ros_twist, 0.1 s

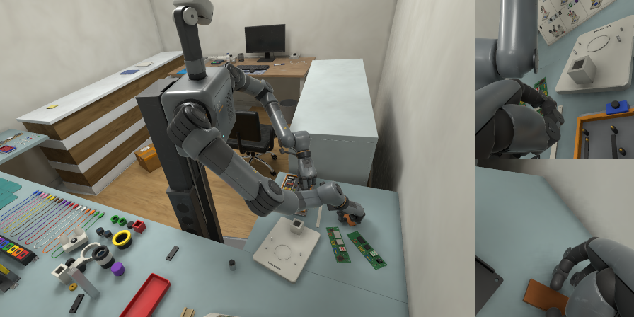R 607 -35 1, 0 0 -100, 98 20 0, 10, tips 17 27 108, 25 63 109, 6 45 64, -14 43 57. L 421 55 93, 4 -10 -99, -32 94 -10, 0, tips 35 -77 94, 29 -106 123, 6 -40 64, -13 -37 59. Base. Camera 386 -788 877, -24 78 -58, 97 20 -12

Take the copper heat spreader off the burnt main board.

right_twist: {linear: {x: 0.000, y: 0.000, z: 0.000}, angular: {x: 0.00, y: 0.00, z: 0.00}}
right_gripper: {position: 0.014}
right_thumb: {thumb_x: -0.008, thumb_y: -0.012, thumb_z: 0.001}
right_index: {index_x: 0.000, index_y: 0.010, index_z: 0.001}
right_middle: {middle_x: 0.000, middle_y: 0.000, middle_z: 0.000}
right_ring: {ring_x: 0.000, ring_y: 0.000, ring_z: 0.000}
left_twist: {linear: {x: 0.000, y: 0.000, z: 0.000}, angular: {x: 0.00, y: 0.00, z: 0.00}}
left_gripper: {position: 0.000}
left_thumb: {thumb_x: 0.000, thumb_y: 0.000, thumb_z: 0.000}
left_index: {index_x: 0.000, index_y: 0.000, index_z: 0.000}
left_middle: {middle_x: 0.000, middle_y: 0.000, middle_z: 0.000}
left_ring: {ring_x: 0.000, ring_y: 0.000, ring_z: 0.000}
cmd_vel: {linear: {x: 0.000, y: 0.000}, angular: {z: 0.00}}
